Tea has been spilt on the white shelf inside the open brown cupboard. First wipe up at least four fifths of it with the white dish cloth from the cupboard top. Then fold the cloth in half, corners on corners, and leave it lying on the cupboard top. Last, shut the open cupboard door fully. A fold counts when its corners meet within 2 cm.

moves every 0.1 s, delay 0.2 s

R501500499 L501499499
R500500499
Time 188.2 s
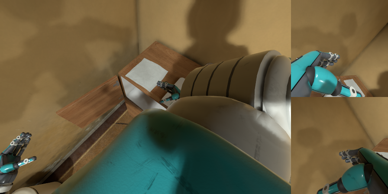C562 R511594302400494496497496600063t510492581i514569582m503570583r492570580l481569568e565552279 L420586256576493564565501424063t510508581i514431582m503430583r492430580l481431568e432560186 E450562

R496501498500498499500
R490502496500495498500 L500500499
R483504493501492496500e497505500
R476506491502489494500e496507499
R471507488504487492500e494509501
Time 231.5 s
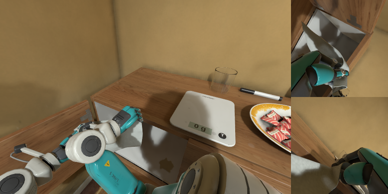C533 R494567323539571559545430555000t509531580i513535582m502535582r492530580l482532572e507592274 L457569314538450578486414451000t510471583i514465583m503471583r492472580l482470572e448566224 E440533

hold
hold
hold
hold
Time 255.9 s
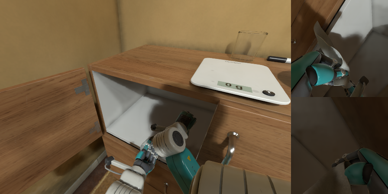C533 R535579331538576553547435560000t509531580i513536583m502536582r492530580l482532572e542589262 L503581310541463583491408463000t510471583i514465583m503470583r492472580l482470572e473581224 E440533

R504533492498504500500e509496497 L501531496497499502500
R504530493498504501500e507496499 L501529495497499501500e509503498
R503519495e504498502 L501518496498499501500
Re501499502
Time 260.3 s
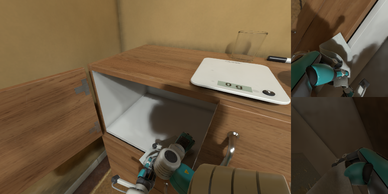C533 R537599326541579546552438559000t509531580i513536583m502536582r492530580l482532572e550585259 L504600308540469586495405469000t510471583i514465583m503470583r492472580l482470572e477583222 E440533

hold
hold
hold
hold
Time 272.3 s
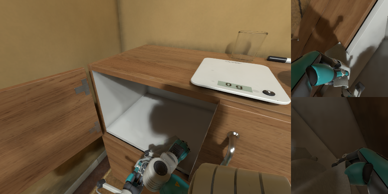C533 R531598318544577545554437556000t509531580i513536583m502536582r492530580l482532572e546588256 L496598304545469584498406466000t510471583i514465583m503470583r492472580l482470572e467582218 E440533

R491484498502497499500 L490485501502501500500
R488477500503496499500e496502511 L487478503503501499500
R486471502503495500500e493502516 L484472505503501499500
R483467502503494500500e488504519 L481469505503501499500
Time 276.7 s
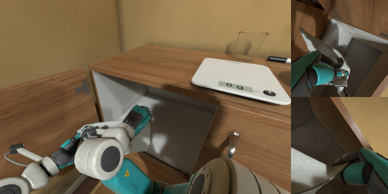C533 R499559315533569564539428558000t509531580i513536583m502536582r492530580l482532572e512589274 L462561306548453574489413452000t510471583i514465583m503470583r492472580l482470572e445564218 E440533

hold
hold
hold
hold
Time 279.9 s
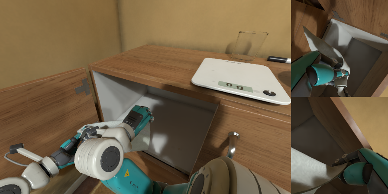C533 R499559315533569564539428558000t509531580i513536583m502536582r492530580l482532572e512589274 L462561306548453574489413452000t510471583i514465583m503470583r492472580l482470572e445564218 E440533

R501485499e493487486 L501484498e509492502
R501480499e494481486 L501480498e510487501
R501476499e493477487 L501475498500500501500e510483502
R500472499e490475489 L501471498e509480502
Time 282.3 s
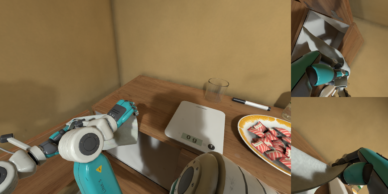C533 R488560321533569564539428558000t509531580i513536583m502536582r492530580l482532572e494587260 L451562312548453574489413452000t510471583i514466583m503470583r492472580l482470572e451569227 E440533

hold
hold
hold
hold
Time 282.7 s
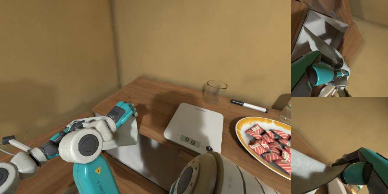C533 R488562321533569564539428558000t509531580i513536583m502536582r492530580l482532572e494588258 L451565311548453574489413452000t510471583i514466583m503470583r492472580l482470572e452571226 E440533

hold
hold
R501483502503497497500e499499515 L501483501500501498500e494489504
R502467505506493493500e500498531 L502467504500503496500e488478507
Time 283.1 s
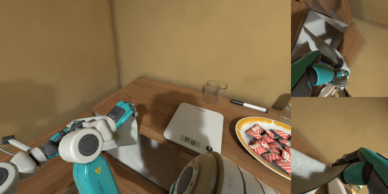C533 R488562321533569564539428558000t509531580i513536583m502536582r492530580l482532572e494588258 L451565311548453574489413452000t510471583i514466583m503470583r492472580l482470572e452571226 E440533

R503461508506491492500e501495539 L503462506499503496500e487473509
R504463509505491493500e502491540 L504465506499503496500e491472509
R507468512503489493500e505489539 L508469506499503496500e496475510
R510474515500487493500e509489538 L512474507499503496500e500478511
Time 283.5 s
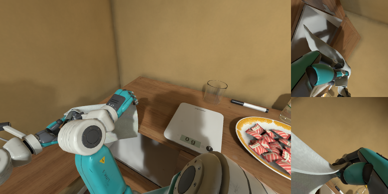C533 R488551323532563571528422556000t509531580i513536583m502536582r492530580l482532572e495587269 L451554313548452573484413453000t510471583i514466583m503470583r492472580l482470572e449564228 E440533

R515482518496485493500e510489532 L517481509499503496500e504481512
R518487521493483493500 L521487509499503497500e507484511
R520491521492483493500 L526490507499503497500e507488509
R523494519493483493500 L529492504499503497500e505491506
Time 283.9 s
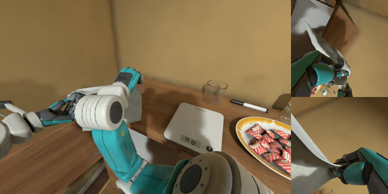C533 R492540330525560576509421560000t509531580i513536583m502536582r492530580l482532572e498583284 L456543317549450572477413456000t510471583i514466583m503470583r492472580l482470572e448554232 E440533

R526496515494483494500 L533493499498503498500e500492503
R528496511496484494500 L538494495498503499500e497491500
R531498507498485495500 L542495490499503499500e494487497
R534500504500485496500 L546495485499503499500e494482498
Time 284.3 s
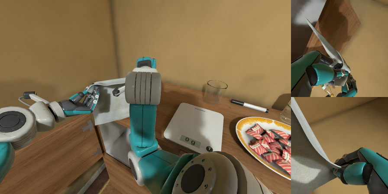C533 R501538339513567573486428568000t509531580i513536583m502536582r492530580l482532572e503578293 L468540320550450571472414459000t510471583i514466583m503470583r492472580l482470572e449550235 E440533

R535500501501486496500 L547496483499503498500e497478500
R533500500500487496500 L545497483499504499500
R521500500500492498500 L528498489
R508499499 L511499494500501500500
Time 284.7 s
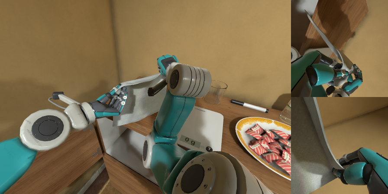C533 R515538341502567574466430563000t509531580i513536583m502536582r492530580l482532572e511576298 L487539316552450569468413461000t510471583i514466583m503470583r492472580l482470572e446542233 E440533

L502499497
hold
hold
hold
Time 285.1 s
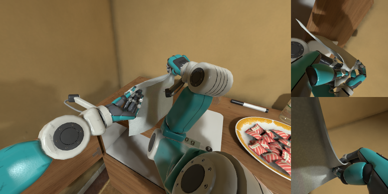C534 R520540342498567574461431561000t509531580i513536583m502536582r492530580l482532572e514577300 L494541313554450568466413463000t510471583i514466583m503470583r492472580l482470572e446540235 E440533

hold
L501499497
hold
hold
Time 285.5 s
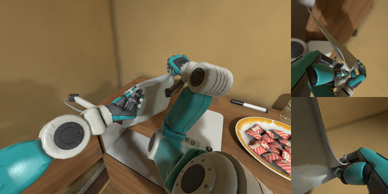C534 R520540342498567574461431561000t509531580i513536583m502536582r492530580l482532572e514577300 L494541313554450568466413463000t510471583i514466583m503470583r492472580l482470572e446540235 E440533

hold
hold
hold
hold
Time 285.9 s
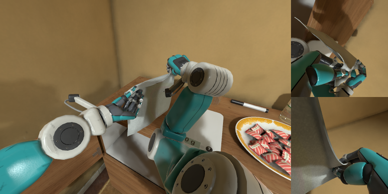C534 R520540342498567574461431561000t509531580i513536583m502536582r492530580l482532572e514577300 L494541313554450568466413463000t510471583i514466583m503470583r492472580l482470572e446540235 E440533

hold
hold
hold
hold
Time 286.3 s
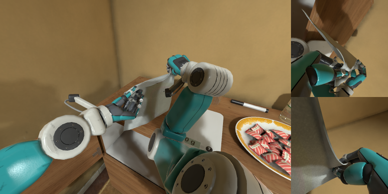C534 R520540342498567574461431561000t509531580i513536583m502536582r492530580l482532572e514577300 L494541313554450568466413463000t510471583i514466583m503470583r492472580l482470572e446540235 E440533

hold
hold
hold
hold
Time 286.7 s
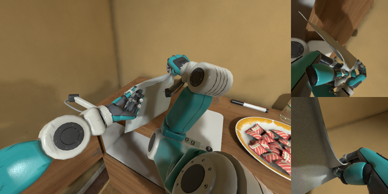C534 R520540342498567574461431561000t509531580i513536583m502536582r492530580l482532572e514577300 L494541313554450568466413463000t510471583i514466583m503470583r492472580l482470572e446540235 E440533

hold
hold
hold
hold
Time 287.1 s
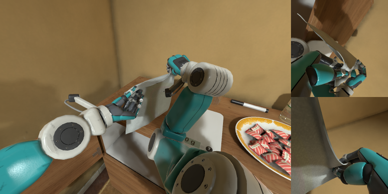C534 R520540342498567574461431561000t509531580i513536583m502536582r492530580l482532572e514577300 L494541313554450568466413463000t510471583i514466583m503470583r492472580l482470572e446540235 E440533

hold
hold
hold
hold
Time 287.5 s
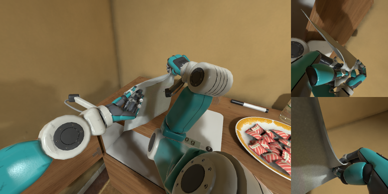C534 R520540342498567574461431561000t509531580i513536583m502536582r492530580l482532572e514577300 L494541313554450568466413463000t510471583i514466583m503470583r492472580l482470572e446540235 E440533

hold
hold
hold
hold
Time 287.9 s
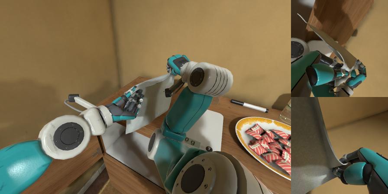C534 R520540342498567574461431561000t509531580i513536583m502536582r492530580l482532572e514577300 L494541313554450568466413463000t510471583i514466583m503470583r492472580l482470572e446540235 E440533

hold
hold
R496505503499499500500 L500505498500499500500
R491511507497498500500 L500511499500498500500
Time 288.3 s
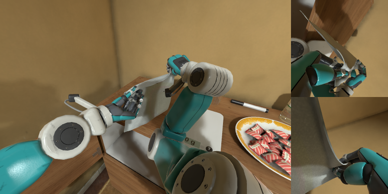C534 R520540342498567574461431561000t509531580i513536583m502536582r492530580l482532572e514577300 L494541313554450568466413463000t510471583i514466583m503470583r492472580l482470572e446540235 E440533

R488514509496499500500 L498514500500497500500
R487514509496499500500 L496514502501496500500
R486515509496499500500 L492515504500495501500
R485516510496500500500 L488516506499494502500
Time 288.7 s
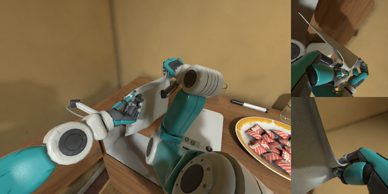C534 R517544345497570572460434563000t509531580i513536583m502536582r492530580l482532572e512579298 L493545314552450569467413462000t510471583i514466583m503470583r492472580l482470572e446541235 E440533

R485517509496500500500 L487517507499493502500
R486518508496500500500 L487518507499493502500
R487519508496501500500 L488519507499493502500
R488519507496501500500 L489520506499493502500
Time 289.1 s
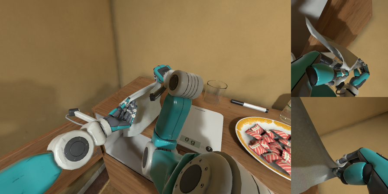C533 R510550349496574567459438567000t509531580i513536583m502536582r492530580l482532572e509580293 L488550317546452574473412460000t510471583i514466583m503470583r492472580l482470572e448543235 E440533

R491520505496501501500 L491520504499495502500
R494520503496501501500 L494520502498496502500
R498520501496501500500 L499520499498497502500
R502520499496500500500 L503520497497499501500
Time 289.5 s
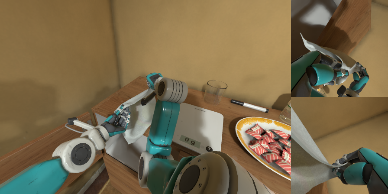C533 R505558352497578562460442571000t509531580i513536583m502536582r492530580l482532572e507583289 L483559321541454579479411459000t510471583i514465583m503470583r492472580l482470572e449548236 E440533

R504520497496500501500 L504519495497500501500
R505519496496501500500e507507491 L505518494497500502500
R505518495496501500500e513508492 L506517494497500502500
R506517495496500500500e517508492 L507516494497500502500
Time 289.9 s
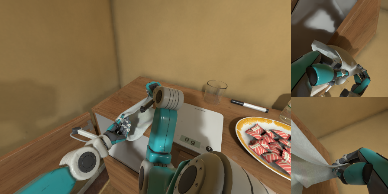C533 R505568353497582558461446575000t509531580i513536583m502536582r492530580l482532572e508586285 L483568321540458582481409463000t510471583i514466583m503470583r492472580l482470572e451552236 E440533

R507515495496500500500e517506493 L507515494497500501500
R506514495497500500500e512505493 L507514493497500501500
R506513495498500500500 L506513493498500501500e503506500
R506511495498500500500 L506510494498500501500e503507500
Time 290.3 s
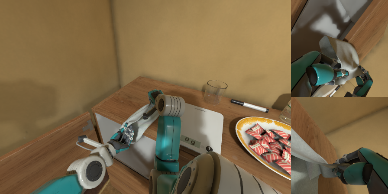C533 R507575351497585552462451578000t509531580i513536583m502536582r492530580l482532572e514590281 L485575319541463583484407467000t510471583i514466583m503470583r492472580l482470572e452553237 E440533

R504506496 L504505496
L502501497
L501499498
hold
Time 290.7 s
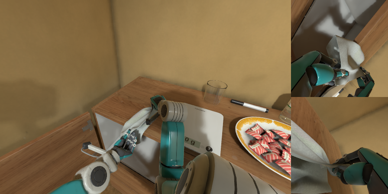C534 R510582350498587550462453580000t509531580i513536583m502536583r492530580l482532572e516593278 L488583318542466584484406469000t510471583i514466583m503470583r492472580l482470572e453557237 E440533

hold
hold
R497486502 L497486501502499500500
R493474505501500500500 L493473504503498499500
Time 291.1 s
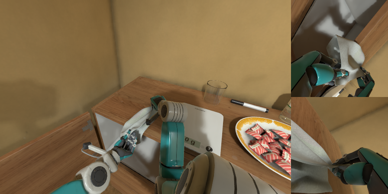C534 R510582350498587550462453580000t509531580i513536583m502536582r492530580l482532572e516593278 L488583318542466584484406469000t510471583i514466583m503470583r492472580l482470572e453557237 E440533

R491469506 L491469505503498499500
R491470505501500500500 L491470505503498499500
R490475506 L490475505503498499500
R488482507501500500500 L488482506503497499500
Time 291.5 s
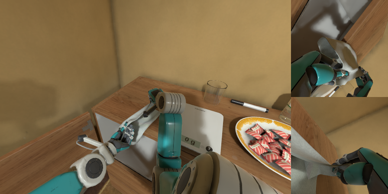C534 R507574352498586551462453579000t509531580i513536583m502536583r492530580l482532572e515590284 L485574320540463584484407466000t510471583i514465583m503470583r492472580l482470572e451551238 E440533

R486491507 L487492506502497499500
R484499507 L486499506501497499500
R483503508 L485503506500496500500
R484505508 L487504505500496500500
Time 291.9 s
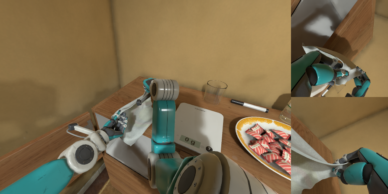C533 R501564355498586551461452579000t509531580i513536583m502536583r492530580l482532572e512583291 L479565323535459584484409462000t510471583i514465583m503470583r492472580l482470572e451547237 E440533

R490503504 L492503502
hold
hold
hold
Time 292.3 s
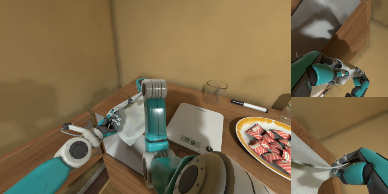C533 R495566358498586551461452579000t509531580i513536583m502536583r492530580l482532572e510582291 L474567326531459586486409462000t510471583i514465583m503470583r492472580l482470572e453552237 E440533

hold
hold
hold
hold
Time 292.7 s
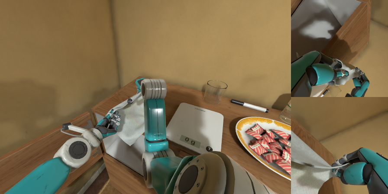C533 R495566358498586551461452579000t509531580i513536583m502536583r492530580l482532572e510583291 L473567326531459586486409462000t510471583i514465583m503470583r492472580l482470572e453552237 E440533

L501498497
hold
hold
R503506498 L503505497499500501500
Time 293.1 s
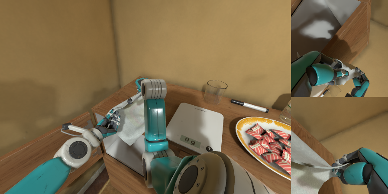C533 R495566358498586551461452579000t509531580i513536583m502536583r492530580l482532572e510583291 L473567326531459586486409462000t510471583i514465583m503470583r492472580l482470572e453552237 E440533

R505512497499500500500 L504511497
R507513496 L505512496499501501500
R508512495499500500500 L506511495498501501500
R510510494 L508509494498501501500
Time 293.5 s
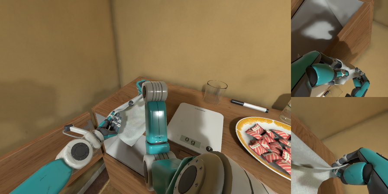C533 R496569358498586551461452579000t509531580i513536583m502536583r492530580l482532572e510584289 L474569326532460586486408463000t510471583i514465583m503470583r492472580l482470572e454554237 E440533

R512508493 L510507493499502500500
R513507492 L511507492499502500500
R513507492 L511507492499502500500
R513507493 L511507493499502501500
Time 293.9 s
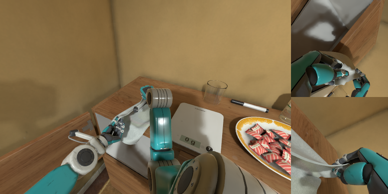C533 R500574356497586550461453579000t509531580i513536583m502536583r492530580l482532572e513587286 L477574325534462586486407465000t510471583i514465583m503470583r492472580l482470572e455556237 E440533

R512508493 L510507494499502501500
R511508493 L510507494499502501500
R510508494 L509506494499502500500
R509508495 L508506494499502500500
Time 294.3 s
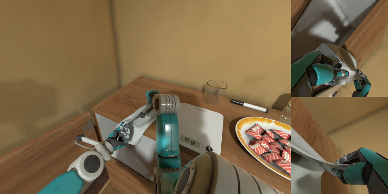C533 R505577354497586550461453579000t509531580i513536583m502536583r492530580l482532572e517589282 L481578323537464586486407467000t510471583i514465583m503470583r492472580l482470572e455557237 E440533

R508507495 L507506495
R505503496 L505503496
L502500497
R501499499
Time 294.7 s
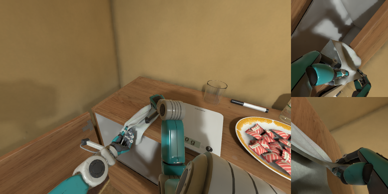C534 R509583352498587550462453580000t509531580i513536583m502536583r492530580l482532572e519593279 L485583322540465585485406469000t510471583i514465583m503470583r492472580l482470572e456561237 E440533

hold
hold
hold
hold
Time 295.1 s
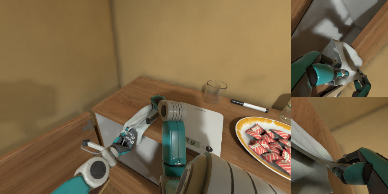C534 R510583352498587550462453580000t509531580i513536583m502536583r492530580l482532572e519593278 L485584321540465585485406469000t510471583i514465583m503470583r492472580l482470572e456561237 E440533

hold
R500501499 L502500497500501500500
R500504499 L504501496500502500500
R500505499 L504501496
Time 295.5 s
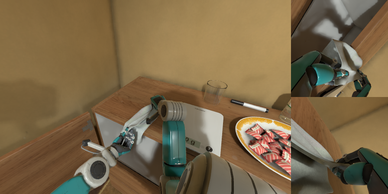C534 R510583352498587550462453580000t509531580i513536583m502536583r492530580l482532572e519593278 L485584321540465585485406469000t510471583i514465583m503470583r492472580l482470572e456561237 E440533

R501505499e496501498 L504501496500501500500
R501504499 L504501495500502500500
R500504499 L504501495
R500502499 Lt501484493i499509496m500503497r499497500l499497500
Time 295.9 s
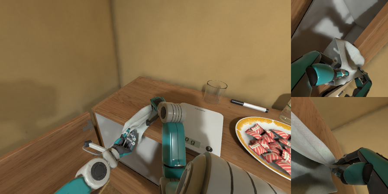C534 R510585352498587550462453580000t509531580i513536583m502536583r492530580l482532572e519594277 L487585321542466584485406469000t510471583i514465583m503470583r492472580l482470572e456562237 E440533

Lt500497498i499502499m500496499r499492500l500496500
Lt500505499i499495500m500490500r500491500l499491500
Lt499507499i499496499m500492499r500492500
Lt500508500m500494500r501495500l500496500
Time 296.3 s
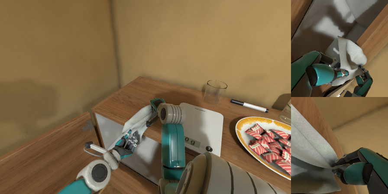C534 R510587352498587550462453580000t509531580i513536583m502536583r492530580l482532572e519594277 L488585320543466584484406470000t510470583i515465584m502468583r491469580l482468572e456563237 E440533

Lt500504500m500498500r500497500l500497500
Ll500498500
Lt500503500i500497500m500498500r500496500l500495500
hold
